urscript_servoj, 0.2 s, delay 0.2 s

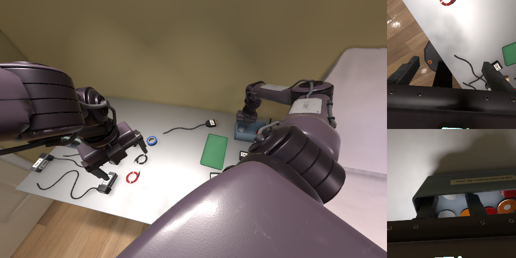R joints 17 82 -48 58 -60 8 120, 302 -677 812, 0 0 -100, -82 -57 1, 47. L joints 154 -3 -130 113 -26 45 -151, 374 -38 1121, 0 0 -100, 0 -100 0, 110. Torso joints 788. Base. Camera 109 -57 1494, 45 -43 -78, -69 -72 0
servoj([0.3011, 1.4233, -0.8350, 1.0038, -1.0414, 0.1444, 2.0903]) # right
rq_move(147) # right
servoj([2.6824, -0.0476, -2.2624, 1.9644, -0.4601, 0.7827, -2.6431]) # left
rq_move(0) # left
set_torso([0.788])
set_base([0.000, 0.000, 0.0000])

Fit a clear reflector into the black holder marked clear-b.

servoj([0.3093, 1.3920, -0.8390, 0.9669, -1.0362, 0.1347, 2.0695]) # right
servoj([2.6818, -0.0481, -2.2628, 1.9634, -0.4600, 0.7829, -2.6433]) # left
set_base([0.000, 0.000, 0.0004])
